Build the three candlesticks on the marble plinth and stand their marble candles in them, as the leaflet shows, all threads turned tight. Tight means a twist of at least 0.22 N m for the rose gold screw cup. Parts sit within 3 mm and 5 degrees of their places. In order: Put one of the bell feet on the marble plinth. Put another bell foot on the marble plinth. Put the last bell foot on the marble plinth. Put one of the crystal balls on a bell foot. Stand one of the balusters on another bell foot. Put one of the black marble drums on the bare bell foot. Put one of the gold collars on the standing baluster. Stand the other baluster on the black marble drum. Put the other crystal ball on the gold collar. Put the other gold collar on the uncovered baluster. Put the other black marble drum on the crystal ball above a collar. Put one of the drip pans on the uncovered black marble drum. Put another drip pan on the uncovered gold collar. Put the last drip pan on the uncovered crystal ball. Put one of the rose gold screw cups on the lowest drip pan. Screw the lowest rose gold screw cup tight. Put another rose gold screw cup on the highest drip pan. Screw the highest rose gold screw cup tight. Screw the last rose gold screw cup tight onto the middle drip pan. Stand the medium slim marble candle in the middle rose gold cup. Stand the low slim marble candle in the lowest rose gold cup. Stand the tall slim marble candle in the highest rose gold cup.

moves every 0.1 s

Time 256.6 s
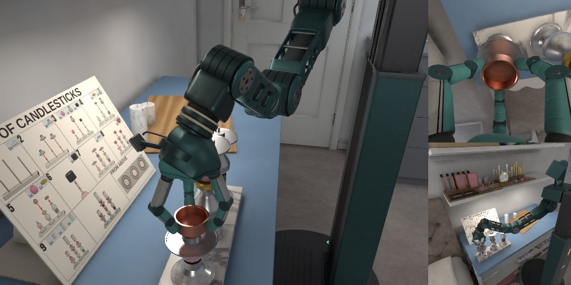C526 R491593370500600500583500556052t500466651i530518652m470517652e534560434

R500500500500551500500t500505499i493496498m508495498
R500499500500549501500t500502500i497499500m503498500
R500499500500538501500t500499500i501500500m499500500
R500500500500509500500t500499500m499501500
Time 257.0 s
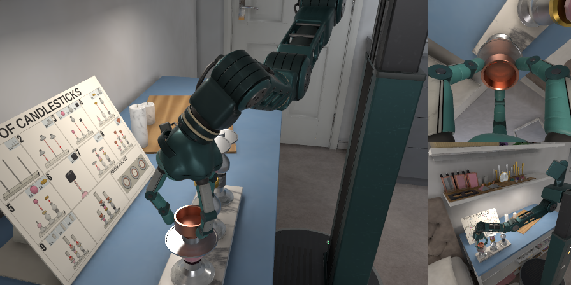C526 R491593370500600500600500494054t500465652i531518652m469518653e536548428

R500500500500478500500t500498500i501501500m498501500
R500500500500457500500t500498500i501501500
R500500500500449500500t500499500i500500501m501499499
R500500501500451500500t500504499i495497499m507496498
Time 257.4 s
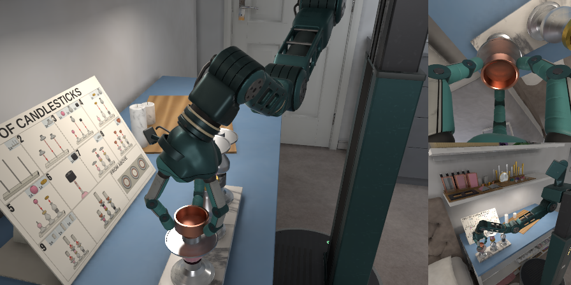C526 R491593370500600500591500542058t500463652i533519652m468518653e535558433

R500500501500462500500t500508498i489494497m511493496
R499500500500492500500t500510498i487493496m513492496
R499500500500522500500
R500500500500543500500
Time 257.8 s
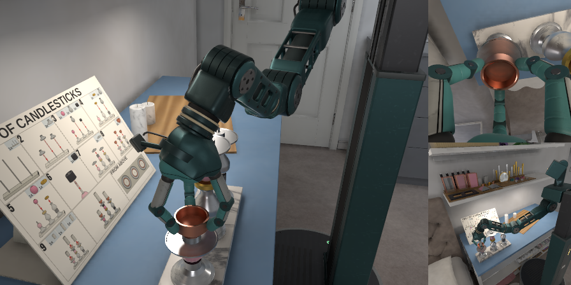C526 R491593370501600500583500556052t500466652i530518652m471517652e534560434

R499500500500552500500t500506499i492495498m509495498
R499500500500549501500t500502499i497498499m503498499
R500499501500537501500t500499500i501500500m499500500
R500499501500508500500i501501500m499501500
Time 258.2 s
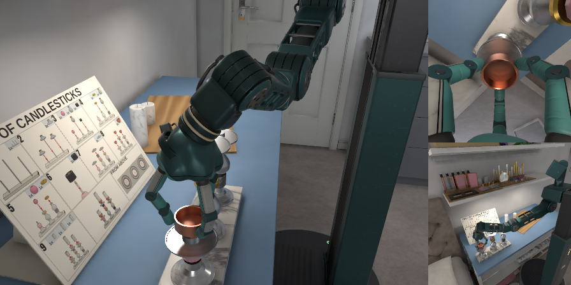C526 R491593370500600499600500494054t500465652i531518652m470517652e536549428

R500500500500479500500t500498500i502501500m498501500
R500500500500457500500
R500500501500448500500t500501500m501499500
R499500501500451500500t500503500i496498499m504498499
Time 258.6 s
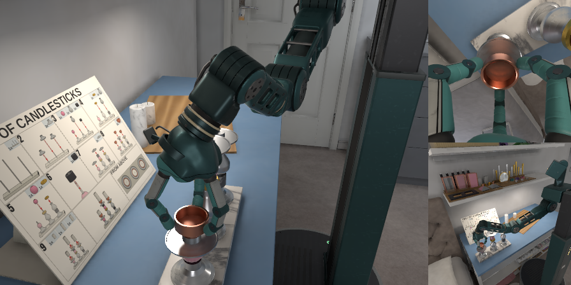C526 R491593370500600500591500542058t500463652i533519652m468518652e535558433

R499500500500463500500t500507499i491495498m509495498
R500499500500492500500t500509498i487492496m513493496
R500500500500522500500
R501500500500543500500
